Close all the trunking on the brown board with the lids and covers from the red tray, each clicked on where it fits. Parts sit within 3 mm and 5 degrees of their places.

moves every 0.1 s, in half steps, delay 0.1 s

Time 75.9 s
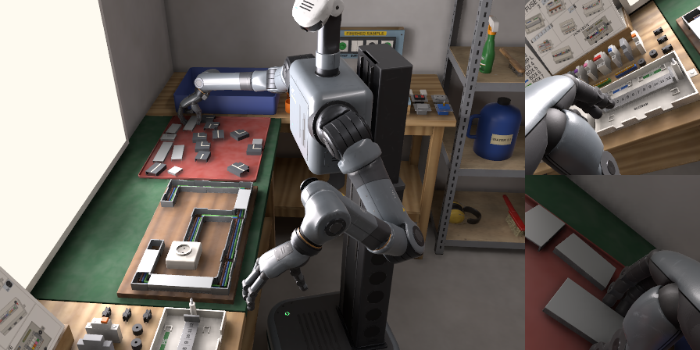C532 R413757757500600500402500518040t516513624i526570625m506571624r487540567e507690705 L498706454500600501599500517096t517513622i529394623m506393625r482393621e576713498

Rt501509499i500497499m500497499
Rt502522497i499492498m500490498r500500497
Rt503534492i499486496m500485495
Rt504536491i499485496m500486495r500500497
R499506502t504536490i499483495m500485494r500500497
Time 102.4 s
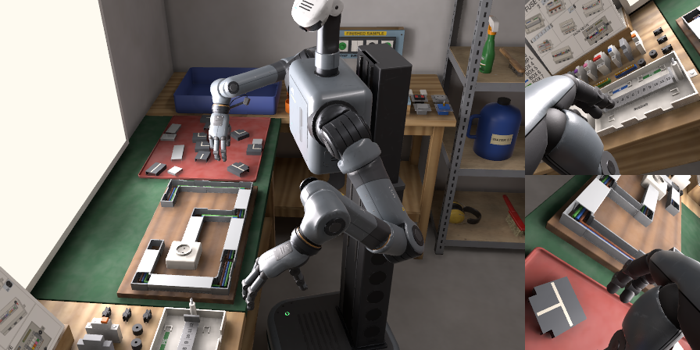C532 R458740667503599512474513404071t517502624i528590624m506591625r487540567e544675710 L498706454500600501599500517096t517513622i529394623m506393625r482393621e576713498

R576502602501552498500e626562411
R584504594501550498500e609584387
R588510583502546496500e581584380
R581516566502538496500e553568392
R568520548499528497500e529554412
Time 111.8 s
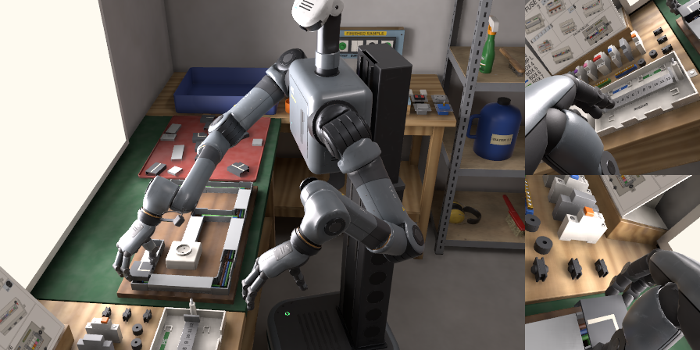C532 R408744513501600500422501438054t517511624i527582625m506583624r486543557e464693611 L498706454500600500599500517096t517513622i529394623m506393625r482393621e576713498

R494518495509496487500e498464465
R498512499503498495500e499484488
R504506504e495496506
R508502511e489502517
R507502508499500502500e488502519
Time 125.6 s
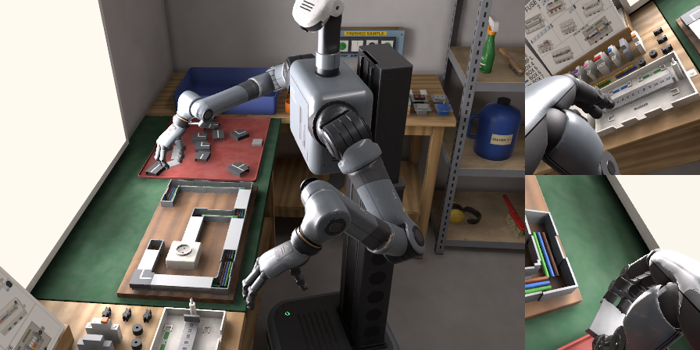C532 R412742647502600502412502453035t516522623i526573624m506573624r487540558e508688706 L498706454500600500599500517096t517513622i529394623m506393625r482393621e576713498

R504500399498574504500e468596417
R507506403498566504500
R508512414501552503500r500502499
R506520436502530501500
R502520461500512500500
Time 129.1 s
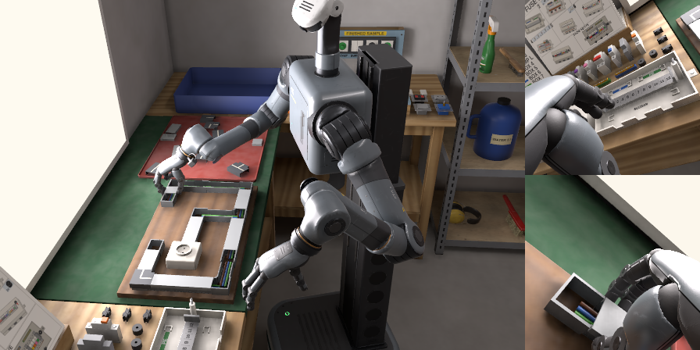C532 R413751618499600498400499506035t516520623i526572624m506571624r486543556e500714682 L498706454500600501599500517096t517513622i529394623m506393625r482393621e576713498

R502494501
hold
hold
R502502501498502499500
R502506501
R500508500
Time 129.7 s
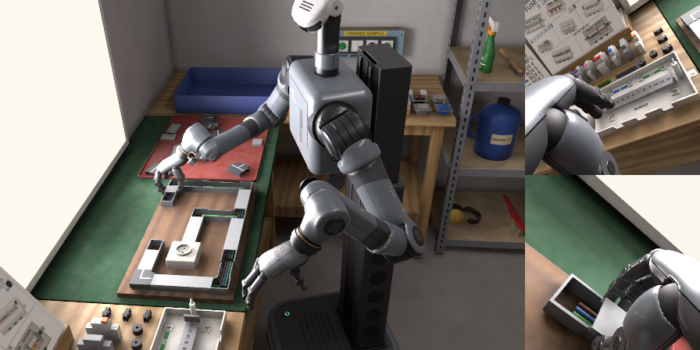C532 R413750618499600498400500507035t516521623i526573624m506572624r486543556e500714682 L498706454500600500599500517096t517513622i529394623m506393625r482393621e576713498

R500508500
hold
hold
hold
Rt502517497i499492499m500492498
Rt500501500i500500501m500499500
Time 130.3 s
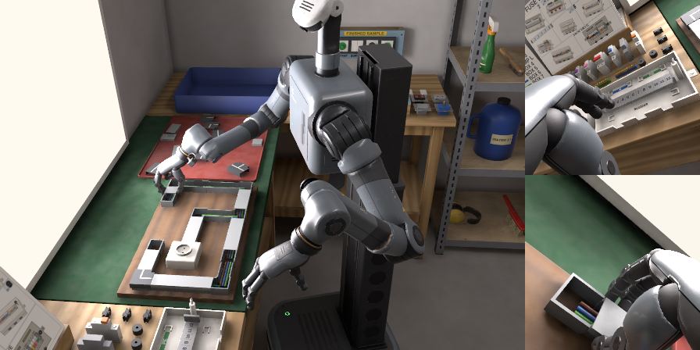C532 R413751618499600498400499507035t516520623i526572624m506572624r486543556e501714682 L498706454500600500599500517096t517513622i529394623m506393625r482393621e576713498

Rt500499500i500501500m500501500
Rt500499500i500502500m500502500
Rt500499500m500502500
Rt500498500i500502500m500502500
Rt500492500i501508500m500507500r500498504
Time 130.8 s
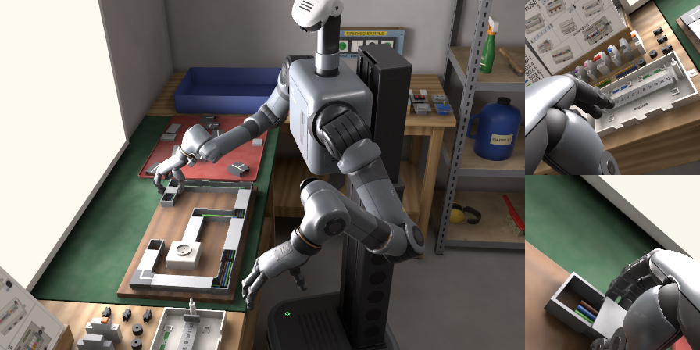C532 R413752618500600498400500507040t516518623i526575624m506574624r486543556e501714682 L498706454500600501599500517096t517513622i529394623m506393625r482393621e576713498

Rt500494500r500497506
Ri500505500r500498507
Rt501500500i500500501r500499506
R500496500i500499500r500500505
R500490500i500499500
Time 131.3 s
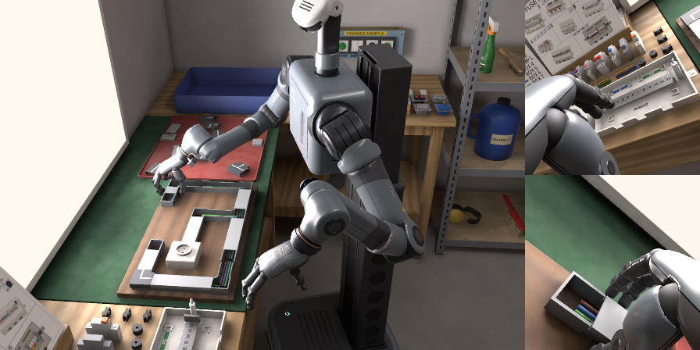C532 R413752618500600498400500507053t516512623i527582625m506581624r487540563e501714682 L498706454500600500599500517096t517513622i529394623m506393625r482393621e576713498

R500478500
R502466501
R509468500500500496500
R522480500499500488500
R530488498500500482500e492494503
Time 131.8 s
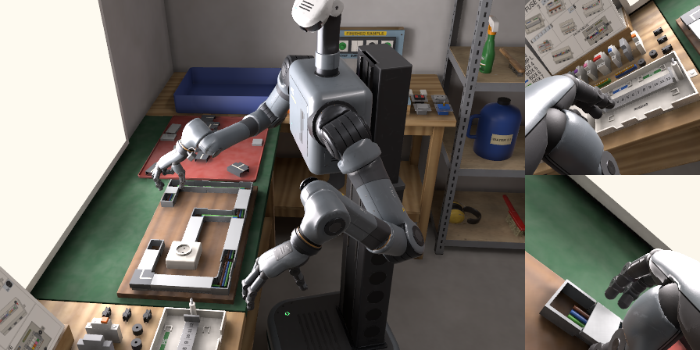C532 R414746618501600498400501507052t517513623i527581625m506581624r487540566e500713683 L498706454500600500599500517096t517513622i529394623m506393625r482393621e576713498

R534492499503500481500
R528500498503500486500
R513516500
R503526499499500497500
R498532499
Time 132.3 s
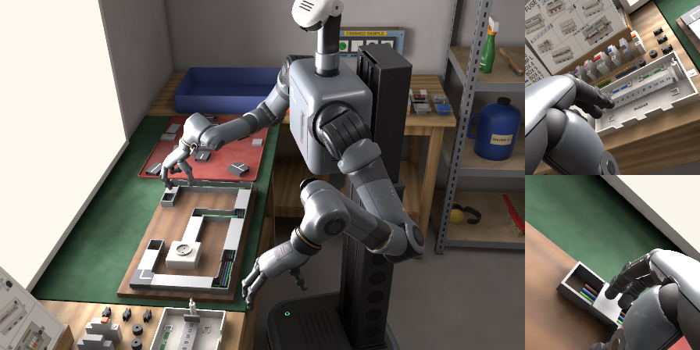C532 R421745618513599499401513508052t517513623i527581625m506581624r487540566e499713683 L498706454500600500599500517096t517513622i529394623m506393625r482393621e576713498

R500534500
R504536502m500502501
R504538502i500504501m500503502
hold
R504530500i501506502m500505502
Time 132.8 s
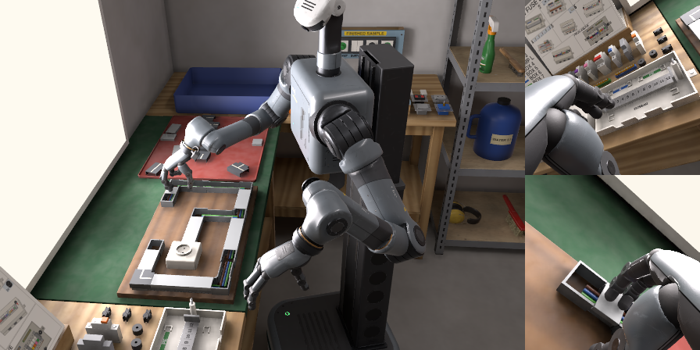C532 R421747618510600498401510508049t517513623i526578624m506579623r487540566e500713683 L498706454500600501599500517096t517513622i529394623m506393625r482393621e576713498

R506518501i501507502
R504506500m500506502
R502494501i501507501
R500490500
Ri500502500
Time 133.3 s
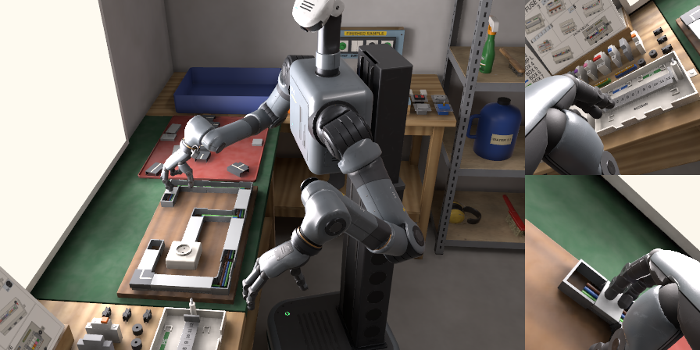C532 R421746618512599498401512508053t517513623i527582625m506583625r487540566e500713683 L498706454500600500599500517096t517513622i529394623m506393625r482393621e576713498

R500496500i500497499m500498499
Ri500496499m500497499
hold
R497490505t500498500i500501500m500501500
R495476515500504500500
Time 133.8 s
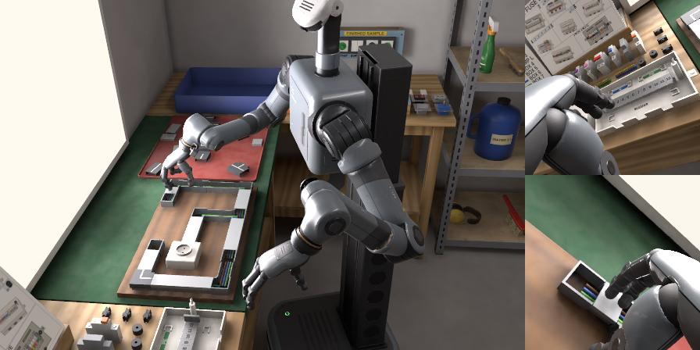C532 R421745618514599498401514508052t517513623i527581625m506582625r487540566e499713682 L498706454500600500599500517096t517513622i529394623m506393625r482393621e576713498

R486474540500512500500
R474486574500522500500
R465496604501532498500e517484529
R465500621501538498500e520482531
R469500628500542500500e523486525
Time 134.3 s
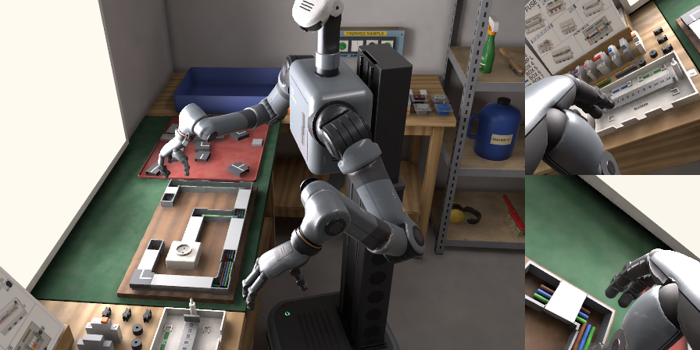C532 R416741633514599496404514523055t517511623i527583625m506583625r487540566e501710686 L498706454500600501599500517096t517513622i529394623m506393625r482393621e576713498

R477502630500544500500e523490521
R482500632502546501500
R487500632502548501500
R493500633502550501500
R500502632502550501500
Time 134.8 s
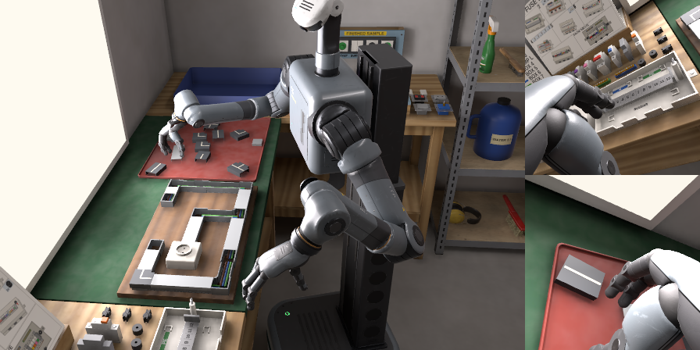C532 R410741668511599491421514560056t517511623i527583625m506583625r487540566e507708692 L498706454500600501599500517096t517513622i529394623m506393625r482393621e576713498

R505502631500550500500e509490513
R510500631501550498500
R516500632503550499500
R523500631502548501500
R529500629502548501500
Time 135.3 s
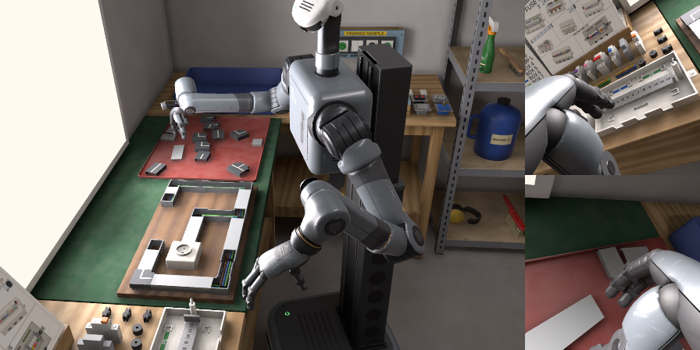C532 R411741701507599487454515587056t517511623i527583625m506583625r487540566e509706694 L498706454500600501599500517096t517513622i529394623m506393625r482393621e576713498

R534500627503546499500e500484513
R538502625501544498500e499480515
R543502623500542500500e497482514
R544506612502538501500e496484512
R541510595503530499500
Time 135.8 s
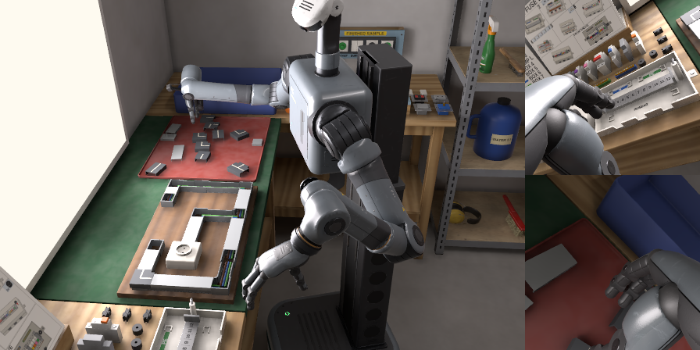C532 R421741739500599485499515599056t517511623i527583625m506583625r487540566e509702698 L498706454500600500599500517096t517513622i529394623m506393625r482393621e576713498

R534516571503520499500
R525524548502512501500
R514522530
R505512512501502498500
hold
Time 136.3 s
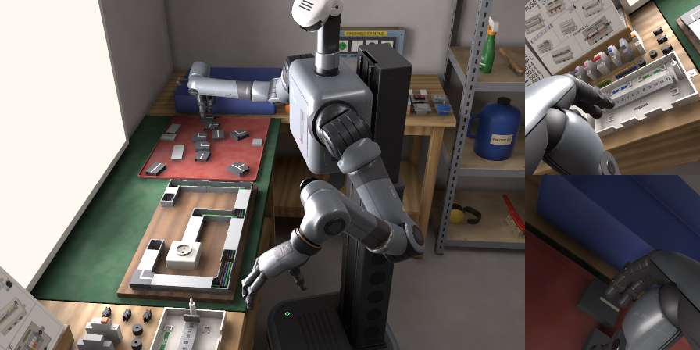C532 R430746757497599486516514598056t517511623i527583625m506583625r487540566e509700699 L498706454500600500599500517096t517513622i529394623m506393625r482393621e576713498

hold
R501500498
hold
R497508501
R495522502499498502500
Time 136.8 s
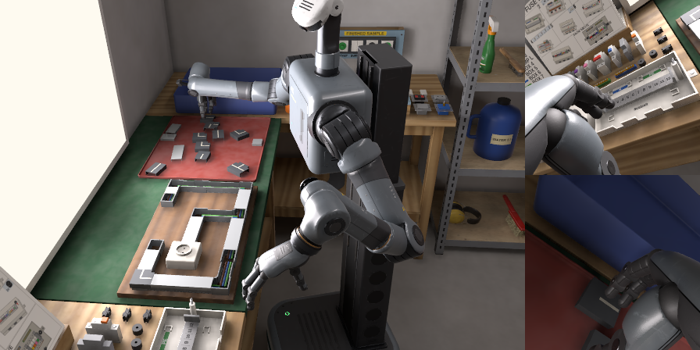C532 R430746757498599486517514598056t517511623i527583625m506583625r487540566e509700699 L498706454500600500599500517096t517513622i529394623m506393625r482393621e576713498

R496528500
R498524499
R494514499
R483506498
R476504494
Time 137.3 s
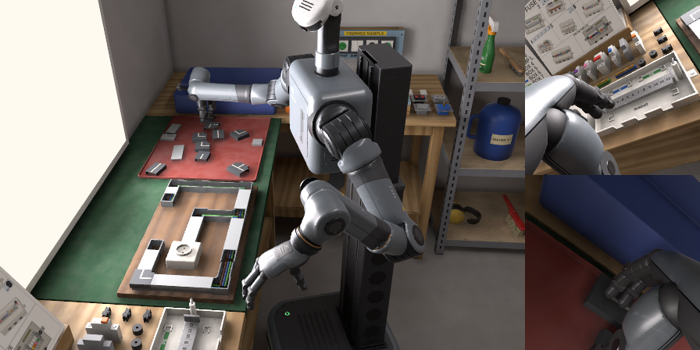C532 R429751757497599486516514598055t517511623i527583625m506583625r487540566e507701698 L498706454500600500599500517096t517513622i529394623m506393625r482393621e576713498

R471504494500500500500
R471504494
R471504494
R472504493
R472504493
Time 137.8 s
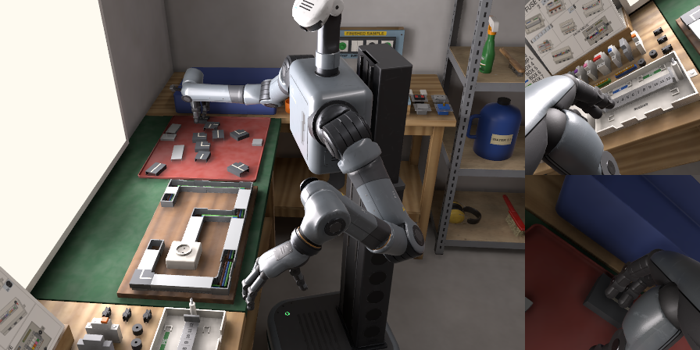C532 R423751756497599487516513598055t517511623i527583625m506583625r487540566e500700696 L498706454500600500599500517096t517513622i529394623m506393625r482393621e576713498

R471504494
R471504494
R478504495
hold
R496494498
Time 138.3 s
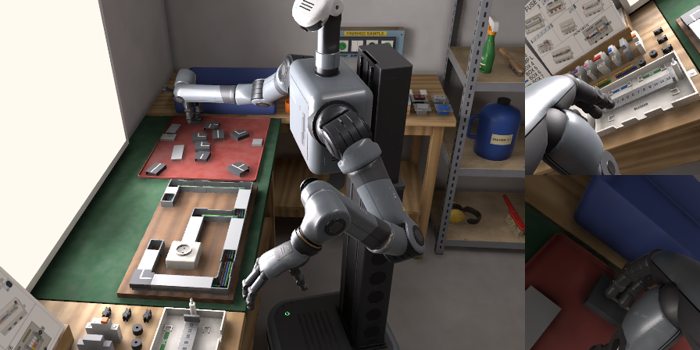C532 R415751755497599487516513598055t517511623i527583625m506583625r487540566e493698694 L498706454500600501599500517096t517513622i529394623m506393625r482393621e576713498

R500478500
R502474510503500499500
R503488524513500497500
R503500533517500497500
R503506538520500497500
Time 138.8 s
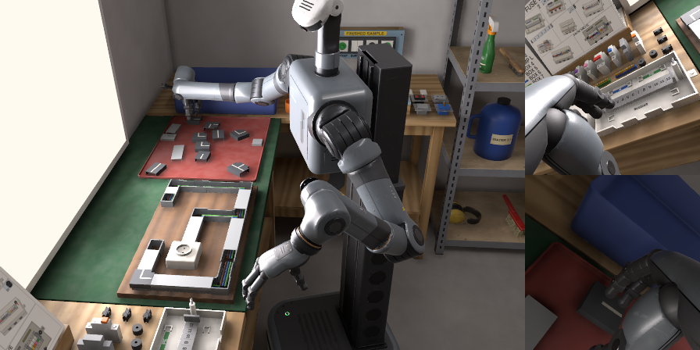C532 R415748756498599489516512598056t517511623i527583625m506583625r487540566e493697695 L498706454500600500599500517096t517513622i529394623m506393625r482393621e576713498

R502506530515500497500
R502502514507500499500
hold
hold
hold
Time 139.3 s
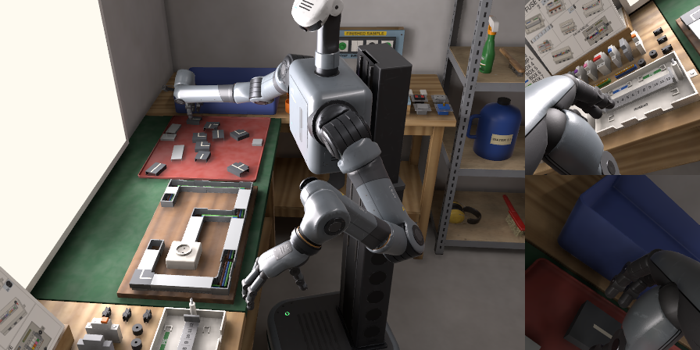C532 R416749763500600501516499599056t517511623i527583625m506583625r487540566e492696695 L498706454500600500599500517096t517513622i529394623m506393625r482393621e576713498

R495510502
R492518503500502500500
R494522499
R498524499
R500524500
